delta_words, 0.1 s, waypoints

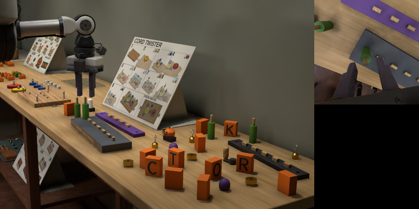R -235 320 1508, -1 100 1, 93 1 -36, 34. Base. Camera 434, 0 23 97, 100 0 0

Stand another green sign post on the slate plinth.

R right 23 up 23 near 8 ccw 6 B500500500
